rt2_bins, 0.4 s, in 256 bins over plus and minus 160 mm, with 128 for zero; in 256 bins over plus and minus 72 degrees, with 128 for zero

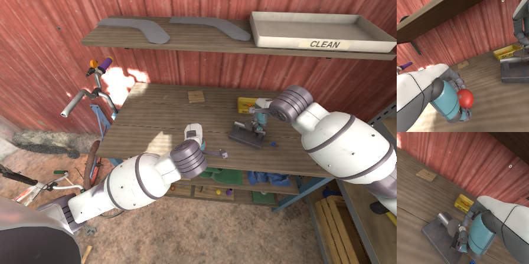R 703 -84 900, 0 1 -100, 99 17 0, 5, tips 24 39 133, 27 73 136, 9 55 86. L 560 132 858, 29 -5 -95, -86 -45 -24, 50, tips 21 -22 153, 34 -92 154, 9 -93 154. Base. Camera 186 22 1438, 59 18 -79, 29 -96 0

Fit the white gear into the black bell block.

0 128 128 123 128 128 128 255 128 128 128 128 128 128 128 128 128 128 128 128 128 128 128 179 128 128 128 128 128 128 128 128 128 128 128 128
